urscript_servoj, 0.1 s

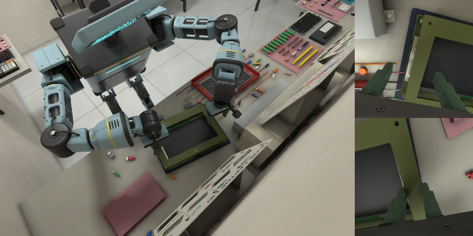R joints 124 21 -92 95 92 -89 82, 512 -58 61, -1 0 -100, -15 -99 0, 26. L joints 137 39 -105 89 102 -85 39, 573 231 98, 0 0 -100, -16 -99 1, 70. Torso joints 334. Base. Camera 880 -167 907, -44 27 -86, 57 82 -4
servoj([2.1636, 0.3703, -1.6029, 1.6550, 1.6054, -1.5515, 1.4337]) # right
rq_move(194) # right
servoj([2.3875, 0.6801, -1.8341, 1.5506, 1.7780, -1.4761, 0.6758]) # left
rq_move(92) # left
set_torso([0.334])
set_base([0.000, 0.000, 0.0000])

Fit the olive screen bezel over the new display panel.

servoj([2.1504, 0.3390, -1.6046, 1.6318, 1.5874, -1.5373, 1.4447]) # right
rq_move(252) # right
servoj([2.3862, 0.6802, -1.8344, 1.5507, 1.7775, -1.4747, 0.6758]) # left
set_base([0.000, 0.000, -0.0004])
